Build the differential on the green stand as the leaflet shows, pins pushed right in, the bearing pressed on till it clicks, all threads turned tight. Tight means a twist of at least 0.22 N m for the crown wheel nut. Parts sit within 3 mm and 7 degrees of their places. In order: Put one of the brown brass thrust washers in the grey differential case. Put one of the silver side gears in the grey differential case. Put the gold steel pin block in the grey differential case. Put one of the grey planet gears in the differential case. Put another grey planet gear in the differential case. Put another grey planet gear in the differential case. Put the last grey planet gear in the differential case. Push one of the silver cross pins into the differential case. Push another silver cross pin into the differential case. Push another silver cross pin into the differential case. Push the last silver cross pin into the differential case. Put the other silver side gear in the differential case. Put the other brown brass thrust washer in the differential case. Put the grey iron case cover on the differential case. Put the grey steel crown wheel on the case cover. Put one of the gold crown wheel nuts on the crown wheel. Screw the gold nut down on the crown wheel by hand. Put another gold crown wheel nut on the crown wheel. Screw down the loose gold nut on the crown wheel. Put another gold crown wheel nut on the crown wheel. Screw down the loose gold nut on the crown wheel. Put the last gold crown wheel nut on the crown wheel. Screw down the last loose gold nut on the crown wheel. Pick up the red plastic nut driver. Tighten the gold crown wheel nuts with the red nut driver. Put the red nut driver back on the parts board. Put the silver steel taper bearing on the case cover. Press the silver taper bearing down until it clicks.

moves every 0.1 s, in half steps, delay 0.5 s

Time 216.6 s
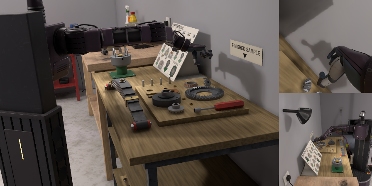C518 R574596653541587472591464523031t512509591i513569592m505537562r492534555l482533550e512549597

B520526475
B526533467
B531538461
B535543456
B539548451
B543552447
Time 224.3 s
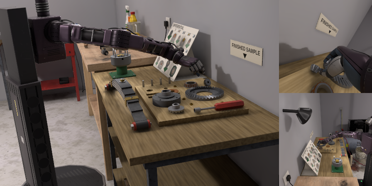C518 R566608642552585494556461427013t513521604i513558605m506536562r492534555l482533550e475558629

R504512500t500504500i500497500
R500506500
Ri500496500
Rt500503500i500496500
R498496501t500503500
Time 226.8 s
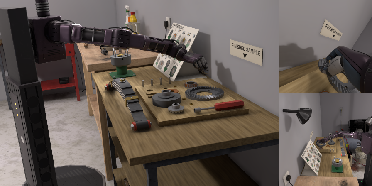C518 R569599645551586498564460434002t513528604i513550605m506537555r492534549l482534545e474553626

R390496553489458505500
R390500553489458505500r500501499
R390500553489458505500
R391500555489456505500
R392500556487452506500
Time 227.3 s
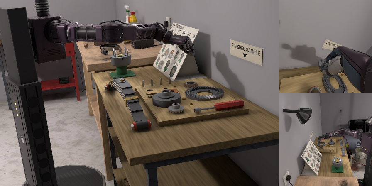C518 R550582656549587505580457458002t513529604i513550604m506538553r491535548l482535543e465548610

R393502558486448507500
R396500561486444507500
R401500563484444508500
R404500564484442508500
R413500568486442507500
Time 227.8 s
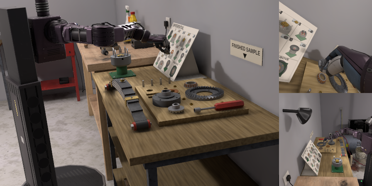C518 R522581670542590514591458495002t513529604i513550604m506538552r491536547l482535543e457548601

R426500571486442507500
R436500575484440508500
R442498579484440508500
R447498583486442507500
R449498589485442505500
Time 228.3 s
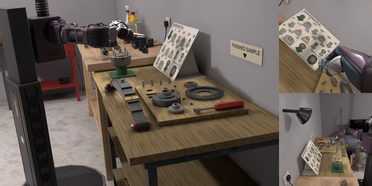C518 R496581685529594518583465544002t513529604i513550604m506538552r491536547l482535543e456548600

R453498596485442505500e552456581
R455498604485442505500
R459498608485444505500
R456500612486444507500
R460498606486446507500
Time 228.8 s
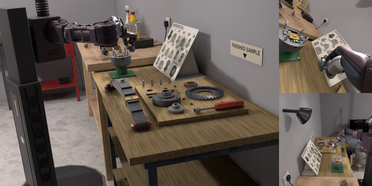C518 R481582704515598516551478583002t513529604i513550604m506538552r491536547l482535543e467546613

R464498595487452504500
R469498575490460503500
R476498552495472503500e503498563
R485498529498484501500e500498538
Re500498513
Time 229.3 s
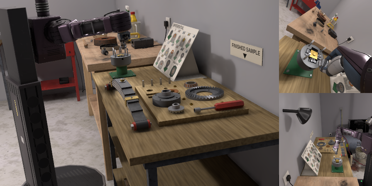C518 R469582731503600507503493600002t513529604i513550604m506538552r491536547l482535543e478537642

R496500502
hold
hold
hold
hold
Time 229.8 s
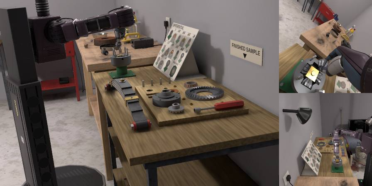C518 R463581746500600500477500597002t513529604i513550604m506538552r491536547l482535543e480537658

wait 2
R498514505
R498530510498500501500
R498542514
R498544514
R498536510
R498526505
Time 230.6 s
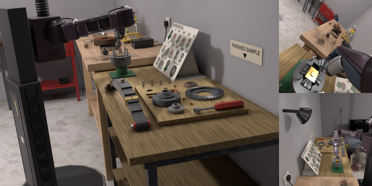C518 R463582746500600500477500597002t513529604i513550604m506538552r491536547l482535543e480537658

R497516504
R496512502t500511496i502489496
R496506502t500504499i501496499
Rt500499500i500501500
Rt500497500i500503500
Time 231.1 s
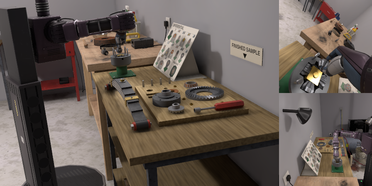C518 R464592749500600500477500597002t513529604i513550604m506538552r491536547l482535543e480542661

Rt500496500i499504500
Ri500503500
hold
hold
Rt500499500m500499504r500498502l500500502
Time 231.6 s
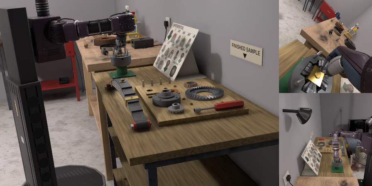C518 R464594749500600500477500597004t513528604i513551605m506538552r491536547l482535543e480543662

Rt500498500i500501500m500498506r500498505l500499503
Ri500502500m500498506r500499504l501497504
Rt500498501m499500505r500500503l501498504
Rm499501504r500500502l500500503
R498498501l500500502
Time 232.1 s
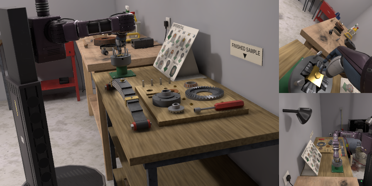C518 R464594749500600500477500597009t513524604i513555605m506538553r491536547l482535543e480543662

R498488501r500500502
R497476499m500500501l500500501
R497466499r500500502l500500501
R496460497e497474499
R499462498
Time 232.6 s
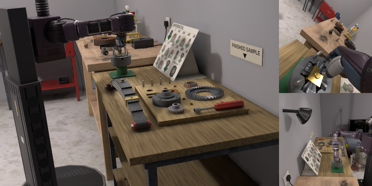C518 R464594749500600500477500597012t513522605i513557605m505536561r492534552l482533548e480543662

R496468497r500500501
R497480499
hold
hold
hold
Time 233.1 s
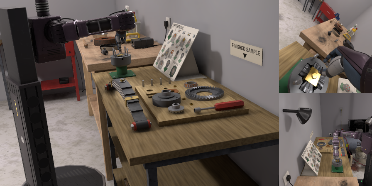C518 R464587749500600500477500597012t513522605i513557605m505536562r492534555l482533550e480539661

hold
hold
R498502501
hold
hold
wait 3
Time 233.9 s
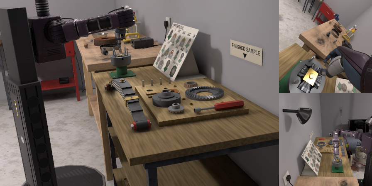C518 R464584748500600500477500597012t513522605i513557605m505536562r492534555l482533550e480538661

hold
Rt499499500i499502501
Rt500492501i499510502
Rt500481501i499521501
Rt500473499i500527498
Rt500475497i500522497
hold
Rt500492498
hold
